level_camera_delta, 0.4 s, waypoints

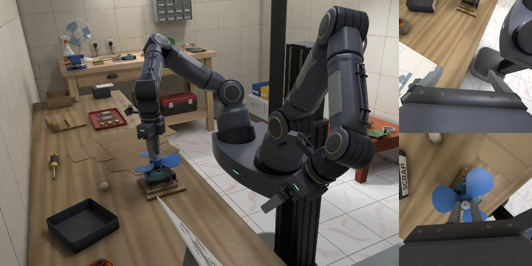R -184 503 1059, 0 100 0, 38 0 93, 23. L 173 462 694, -45 76 46, 71 0 70, 110. Base. Camera 640, -2 38 92, 100 5 0

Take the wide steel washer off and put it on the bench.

R484475506499500500495 L500500500 B500500500
